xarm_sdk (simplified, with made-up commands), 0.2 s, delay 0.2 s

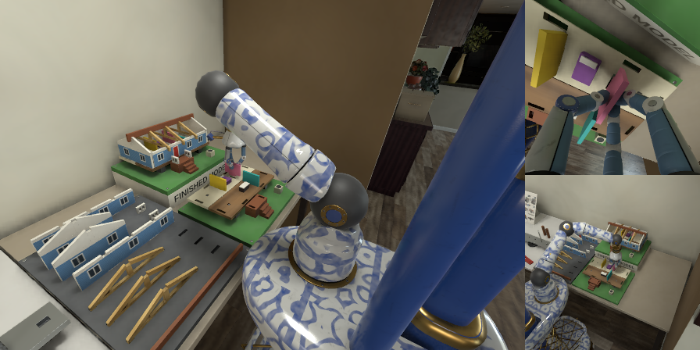R 505 -279 97, 0 2 -100, -1 -100 -2, 2, tips 0 -12 145, 7 5 143, -5 5 146. Base. Camera 27 415 558, 38 -77 -51, -88 -48 7
arm.set_servo_cartesian([505.0, -278.9, 97.0, -178.8, 0.0, -0.5])
arm.set_gripper_position(13)
arm.move_thumb(0.0, -12.0, 145.4)
arm.move_index(6.6, 5.1, 143.5)
arm.move_middle(-4.8, 5.1, 145.6)
base.move(0.0, 0.0, 0.0)

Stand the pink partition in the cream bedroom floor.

arm.set_servo_cartesian([505.1, -278.6, 94.3, -179.4, -0.2, -0.5])
arm.set_gripper_position(145)
arm.move_thumb(-1.0, 14.0, 128.4)
arm.move_index(-14.4, -11.9, 125.5)
arm.move_middle(20.3, -17.8, 119.6)
